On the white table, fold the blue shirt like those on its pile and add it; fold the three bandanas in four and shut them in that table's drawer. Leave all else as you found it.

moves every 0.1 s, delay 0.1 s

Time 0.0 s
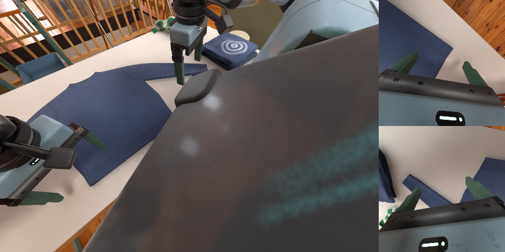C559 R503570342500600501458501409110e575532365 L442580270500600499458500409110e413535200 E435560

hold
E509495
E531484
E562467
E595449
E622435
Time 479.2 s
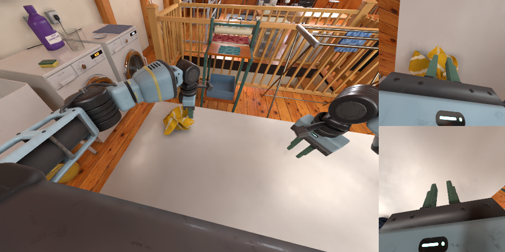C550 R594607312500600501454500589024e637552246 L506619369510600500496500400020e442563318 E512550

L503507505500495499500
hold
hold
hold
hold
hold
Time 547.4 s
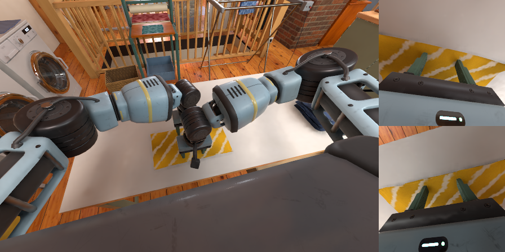C555 R506631308499600504403500476064e578550323 L501630335502600497597499524068e440558292 E486555

R501504500500500500490 L499504499499500501490
R501504500500500500490 L499504499499500501490
R501504500500500500490 L498504499499500501490
R501504500500500500490 L498504500499500501490
R501504500500500500490 L498505500499500501490
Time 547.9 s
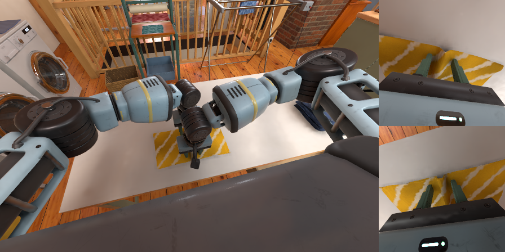C555 R506631308499600504403500476041e578550323 L502630335502600497597499524040e440558292 E486555

R500504500500500500490 L499505499499500501490
R500504500500500500490 L498504499499500501490
R500504500500500500490 L498504499499500501490
R501504501500500500490 L498505500499500501490
R501504501500500500490 L499505500500500501490
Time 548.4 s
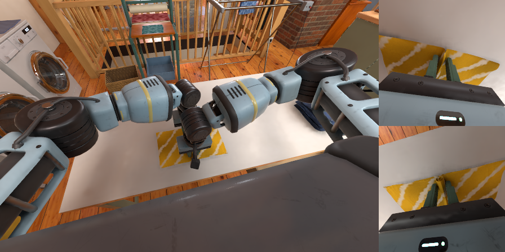C555 R506631308499600504403500476016e578550323 L502630335502600496597499524019e440558292 E486555

R501504500500500500492 L499504500500500501491
R500504500500500500494 L498504499499500501494
L498505499499500501495
hold
L498504500
hold
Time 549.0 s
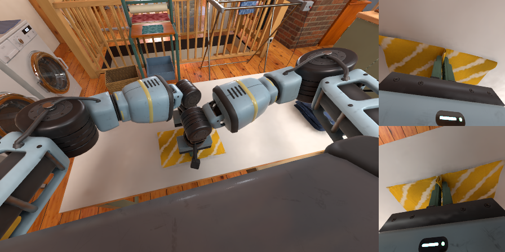C555 R506631308499600505403500476005e578550323 L502630335501600497597499524005e440558292 E486555

L498505500499499500490
hold
R500503500
hold
R500504500 L498504499
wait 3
L499505500
hold
hold
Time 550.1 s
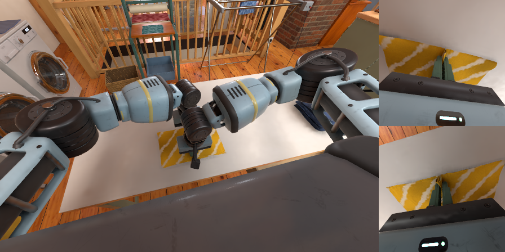C555 R506631308499600505403500476005e578550323 L502630335502600497597499525003e440558292 E486555

hold
L498504500
hold
hold
L499505500
hold
hold
hold
L498504500
hold
hold
L499505500
hold
hold
hold
L498504500
hold
hold
L499505500
hold
hold
hold
L498504500
hold
hold
L499505500
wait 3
L498504500
hold
hold
L499505500
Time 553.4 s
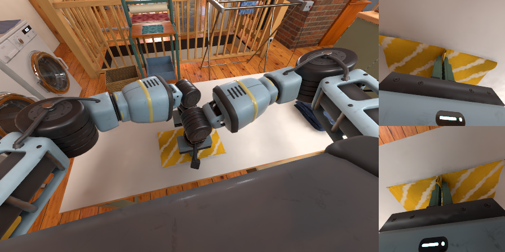C555 R506631308499600505403500476005e578550323 L502630335502600497597499525003e440558292 E486555

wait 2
R500500500 L498500500
R500494500 L498495499499501501500
R500486501 L499487500
R500480500499501500500 L501480500499501500500
R500478500 L500478499499501500500
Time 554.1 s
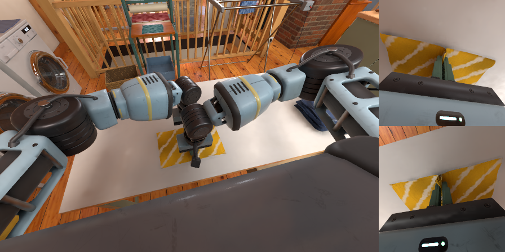C555 R506625308499600504403500477005e579548322 L501625335501600495597500523003e440556292 E486555

R500479501500502500500 L500478499500502500500
R500479501 L500478500
R500478500500502499500e501485500 L500479500500502500500
R500479499e501484500 L500479499
R500479500500501500500 L500479500500501500500
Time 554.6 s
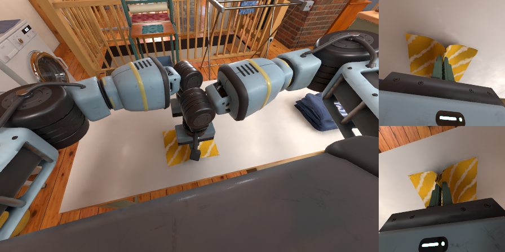C555 R506613308500600504402500479005e580540322 L501613334501600496598500520003e438549293 E486555

R500479500500501500500 L500479500500501500500e500485501
R500479500500502500500 L500479500499502500500
R500479500 L500479500
R500479500 L500479500500501500500
R500478500500501500500 L500478500
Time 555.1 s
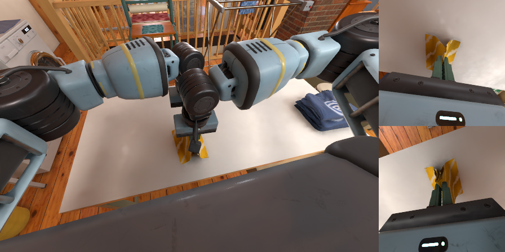C555 R506601309499600504402500482005e582534321 L501601334501600495598500518003e438543293 E486555

R500480500 L500480500500501500500
R500484500500501500500 L500484500
R500488500 L500488500500501500500
L500494500
R500498500
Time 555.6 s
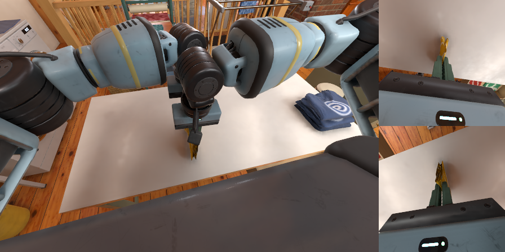C555 R506593309499600504401500483005e582530321 L501593334500600495599500516003e438539293 E486555

R500500500
hold
hold
hold
hold
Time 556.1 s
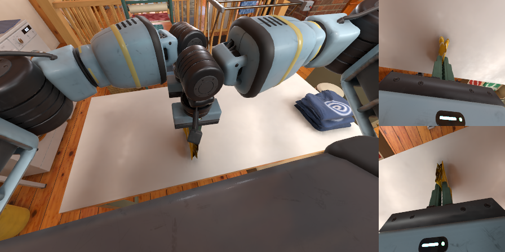C555 R506593309499600504401500483005e582530321 L501593334500600495599500516003e438539293 E486555

hold
hold
hold
hold
hold
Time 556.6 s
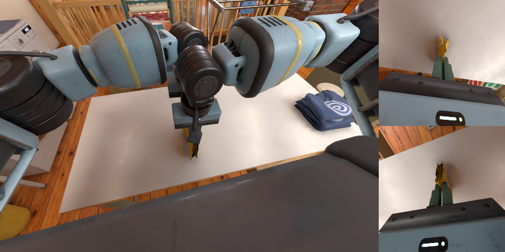C555 R506593309499600504401500483005e582530321 L501593334501600495599500516003e438539293 E486555

B500499495
B499497484
B498496471
B498494460
B497492450
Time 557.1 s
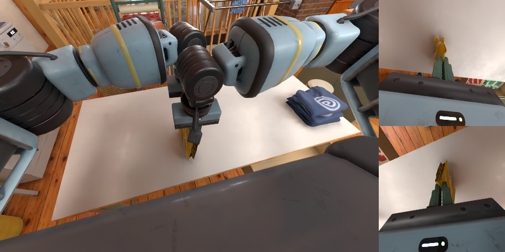C555 R506593309500600504401500483005e582530321 L501593334501600495599500516003e438539293 E486555

B497490442
B496489434
B496488429
B495488425
B495488424
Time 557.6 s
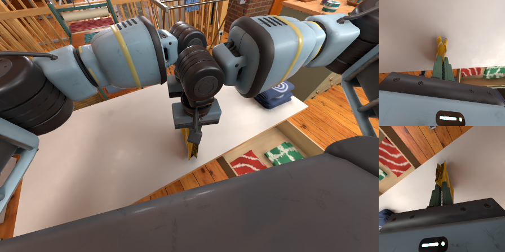C555 R506593308499600504401500483005e582530320 L501593334500600495599500516003e438539292 E486555

B495488424
B495488427
B496489431
B497490438
B497491446
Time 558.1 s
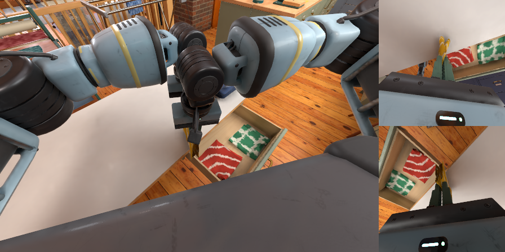C555 R506593309499600504401500483005e582530321 L501593334500600495599500516003e438539293 E486555

B497493456
B498495466
B499497478
B499498490
hold
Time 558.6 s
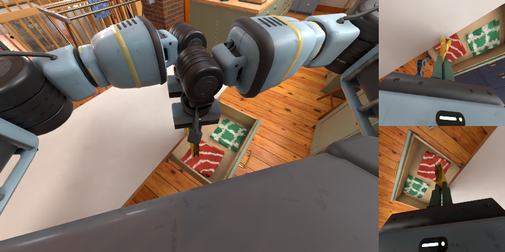C555 R506593309499600504401500483005e582530321 L501593334500600495599500516003e438539292 E486555

hold
hold
hold
hold
hold
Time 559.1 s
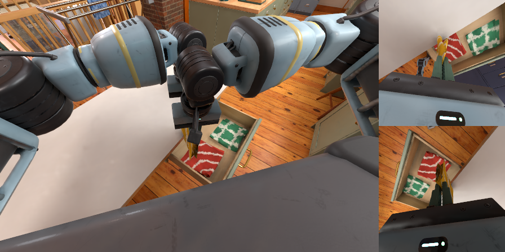C555 R506593309499600504401500483005e582530321 L501593334501600495599500516003e438539293 E486555

E503500
E514500
E525500
E525500
hold
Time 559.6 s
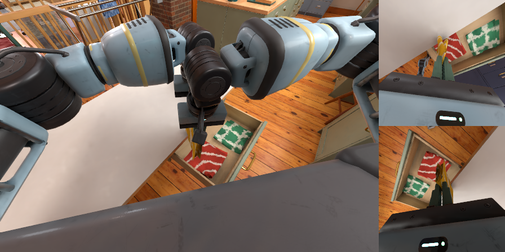C555 R512593308500600504400500491005e588530314 L509593334500600495600500509003e442539297 E490555

hold
hold
hold
hold
hold
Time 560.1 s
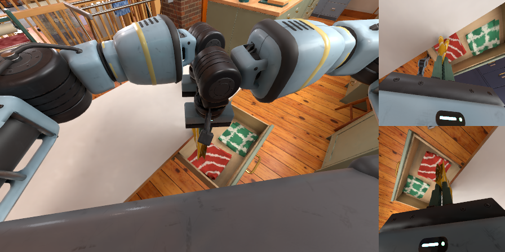C555 R514593308500600504400500493005e590530312 L511593334500600495600500506003e444539299 E492555

hold
R500500501500497500500 L498500501500497500500
R501500503500493500500 L495500502500493500500
R502500505500489500500 L492500504500489499500
R502500507500486500500 L490500504500486499500
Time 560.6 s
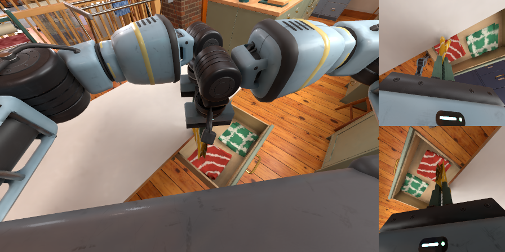C555 R514593309500600504401500484005e591531312 L509593335501600495599500516003e442539299 E492555

R501500507501485499500 L489500504500485499500
R501500508501485499500 L489500504501485499500
R501500508500485500500 L489500503501485500500
R502500509500485500500 L489500503500485500500
R502500509501485500500 L489500503500485499500e488498499
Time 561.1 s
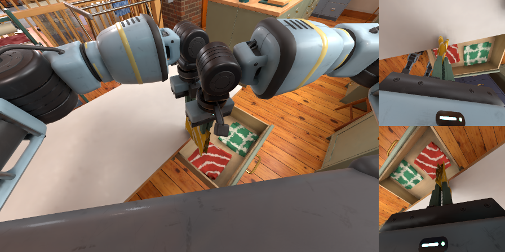C555 R515593313499600505410501456005e593532312 L504593337503600497590498544003e435540299 E492555

R501500510501485500500 L489501503500485499500e489496499
R500500510501485499500 L489500502500485500500e490499499
R501500510501485499500e500498500 L489500502501484500500e490499499
R501500511501485500500e501497499 L490500502501484499500
R500500511501485500500 L490500502501485499500
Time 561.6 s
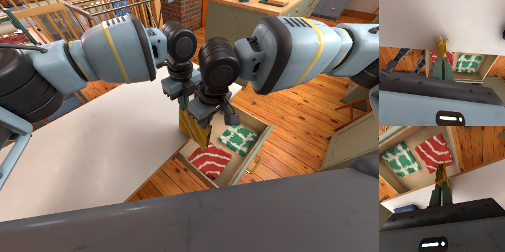C555 R515593318499600506425503434005e593532311 L498593338505600498575497566003e430539298 E492555

R500501511500485500500 L491501501500485500500
R500500512500485500500 L490500501500485500500
R500500512501485500500 L491500500501485499500
R499500512501485500500 L491500500501485499500
R498500512501485500500 L492500500501485500500
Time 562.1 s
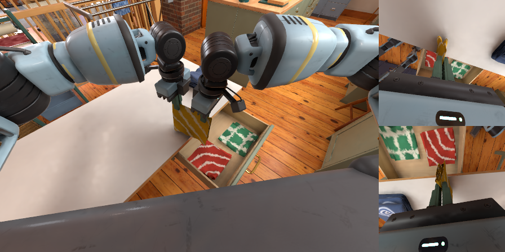C555 R515594326497600506449504414005e593534312 L493593339507600501551495586003e423539297 E492555

R498500512501484500500 L492501500501484500500
R498500512501484500500 L492501500500484500500
R498500512501485500500 L493500500500485500500e492496497
R497500513501485500500 L493500500501485500500
R497500513501485500500e496498501 L493500499501485500500
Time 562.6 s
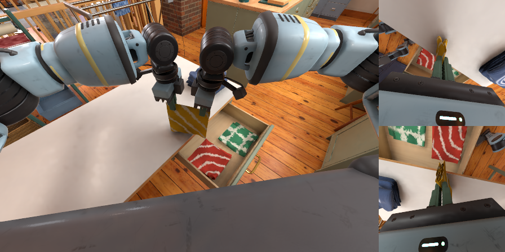C555 R514594332495600507476505403005e592535312 L488593339507600504523494597003e419538296 E492555

R496501513501485500500 L494500499501485500500
R496500514501485500500 L494500500501484500500
R496500513501485500500 L495501499501484500500
R496500513501485500500 L495500499501485500500
R495500513501485500500 L495500499501485500500
